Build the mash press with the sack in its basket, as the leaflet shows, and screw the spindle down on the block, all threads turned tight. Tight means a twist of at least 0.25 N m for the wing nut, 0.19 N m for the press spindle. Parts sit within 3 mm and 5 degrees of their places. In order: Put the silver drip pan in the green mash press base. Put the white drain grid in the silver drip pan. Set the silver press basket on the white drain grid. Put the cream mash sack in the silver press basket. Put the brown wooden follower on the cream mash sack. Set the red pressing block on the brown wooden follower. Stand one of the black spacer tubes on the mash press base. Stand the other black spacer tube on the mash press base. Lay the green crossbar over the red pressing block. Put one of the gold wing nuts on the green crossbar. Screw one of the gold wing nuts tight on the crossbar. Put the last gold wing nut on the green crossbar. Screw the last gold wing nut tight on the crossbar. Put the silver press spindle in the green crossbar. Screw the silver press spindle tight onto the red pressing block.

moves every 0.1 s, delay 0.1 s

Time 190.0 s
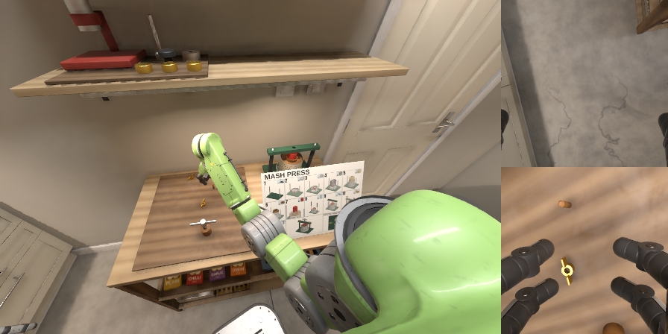C544 R456641370490597521596515475046t519469647i518531647m482530647r482469646e507611302 L336650251482596521598519498126t518574647i518426647m482426647r482574647e415623224 E472544

R471533487488486494500
R483529493490489495500
R494518497494493497500
R500506499
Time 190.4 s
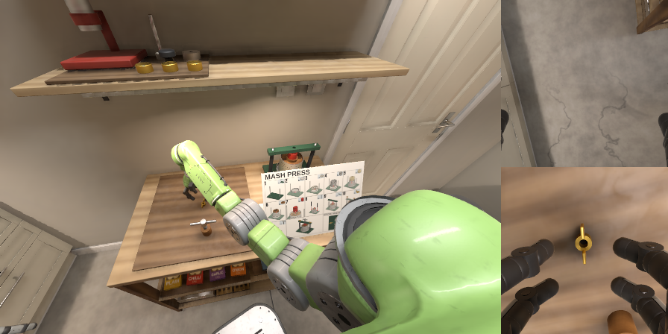C544 R443656364500600502600500494046t519469647i518531647m482530647r482469646e496606308 L336650251482596521598519498126t518574647i518426647m482426647r482574647e416623224 E472544

hold
hold
hold
hold
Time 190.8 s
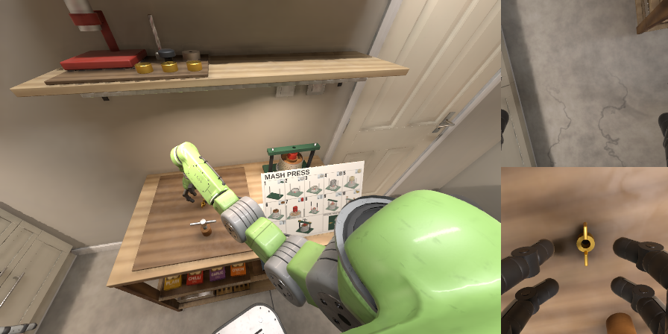C544 R442657364500600500600500497046t519469647i518531647m482530647r482469646e495606309 L336650251482596521598519498126t518574647i518426647m482426647r482574647e415623224 E472544

R502500500
R502501501
R503502502
R503501502
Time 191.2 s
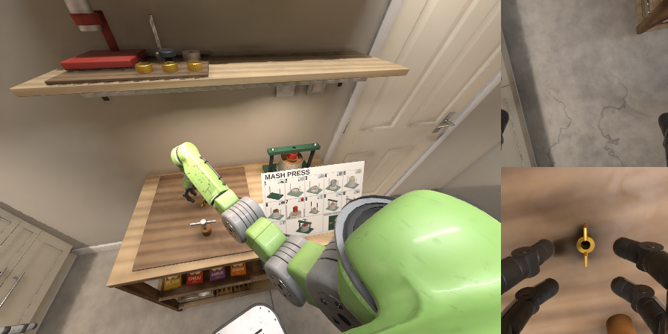C544 R442658364500600500600500496046t519469647i518531647m482530647r482469646e496606309 L336650251482596521598519498126t518574647i518426647m482426647r482574647e415623224 E472544

hold
hold
hold
R501508500500499501500t500505500i500495500m500495500r500505500
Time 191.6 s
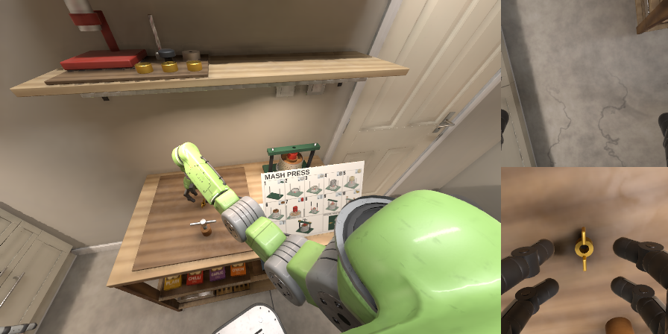C544 R443658365500600500600500496046t519469647i518531647m482530647r482469646e496606309 L336650251482596521598519498126t518574647i518426647m482426647r482574647e415623224 E472544

R502517500
R502519500t500505500i500495500m500495500r500505500
R502517499t500503499i500495499m500495499r500504499
R502514499t500512496i500483495m500483495r500517495
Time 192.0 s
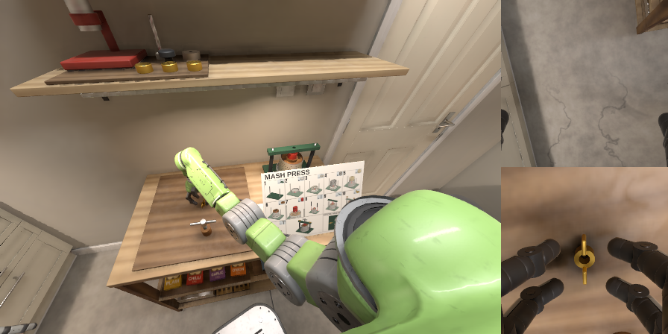C544 R443665365500600500600500497036t519474647i518526647m482526647r482474646e496609309 L336650251482596521598519498126t518574647i518426647m482426647r482574647e415623224 E472544

R501510499t500503499i500496499m500496499r500504499
R501504500t500509498i500488497m500488497r500512497
Rt500494503i500508503m500508503r500492503
Rt500495502
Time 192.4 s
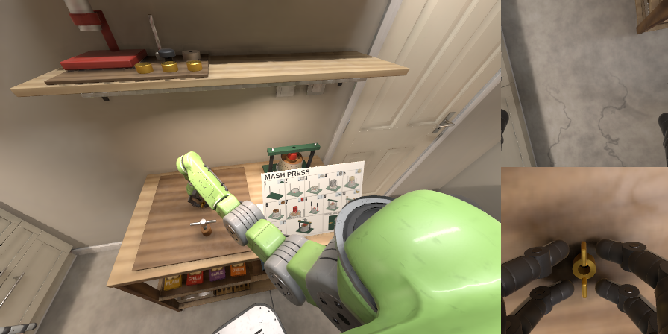C544 R443669365500600500600500497017t519482644i518515644m482515644r482484644e496611309 L336650251482596521598519498126t518574647i518426647m482426647r482574647e415623224 E472544

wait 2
Rm500502500
R501499499
hold
R502499499
R502499499
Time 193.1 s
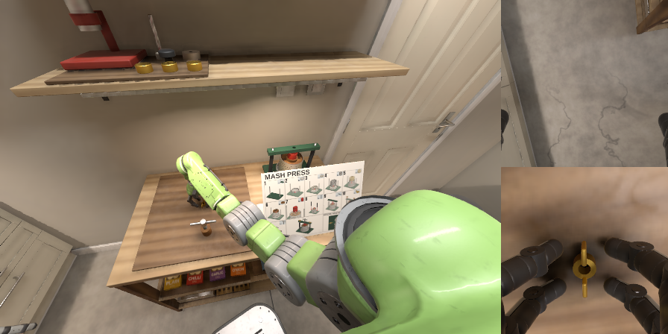C544 R443669365500600500600500497032t519476647i518524647m482524647r482476647e496611309 L336650251482596521598519498126t518574647i518426647m482426647r482574647e415623224 E472544

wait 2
Rt500505500i500495500m500495500r500505500
hold
Rt500505500i500494500m500495500r500505500
Rt500505500i500494500m500495500r500505500
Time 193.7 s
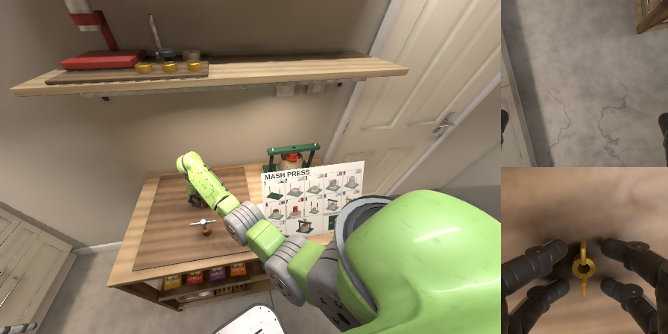C544 R443669365500600500600500497024t519480647i518520647m482521647r482480647e496611308 L336650251482596521598519498126t518574647i518426647m482426647r482574647e415623224 E472544

Rt500505500i500494500m500495500r500505500
Rt500505500i500494500m500495500r500505500
Rt500505500i500494500m500495500r500505500
Rt500505500i500494500m500495500r500505500
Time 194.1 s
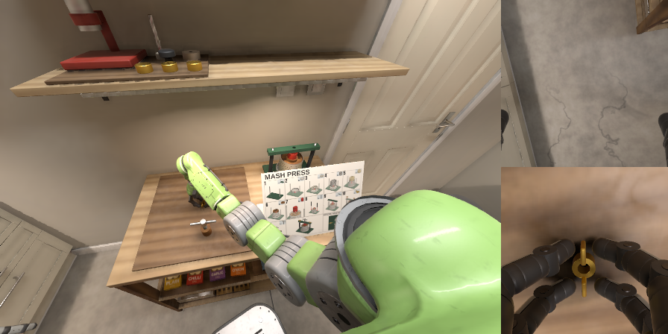C544 R443669365500600500600500497011t519486647i518513647m482515647r482485647e496611308 L336650251482596521598519498126t518574647i518426647m482426647r482574647e415623224 E472544

Rt500505500i500494500m500494500r500505500
Rt500505500i500494500m500494500r500506500
Rt500505500i500495500m500494500r500506500
Rt500500499i500499499m500494500r500506500
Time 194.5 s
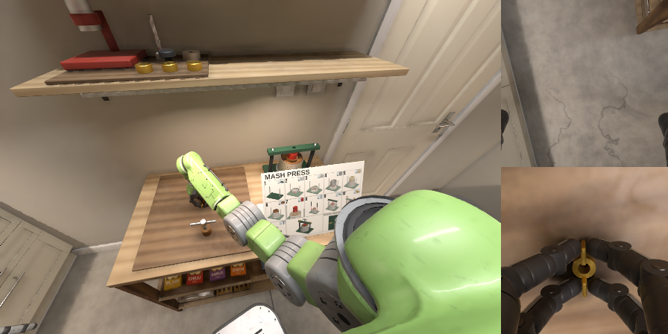C544 R443669365500600500600500497001t519491647i518508648m482509647r482491647e496611308 L336650251482596521598519498126t518574647i518426647m482426647r482574647e415623224 E472544

Rt500507496i500488494m500490495r500509495
Rt500518490i500472484m500475485r500525485
Rt500528483i500461472m500462472r500538472
Rt500530481i500459469m500461470r500540470
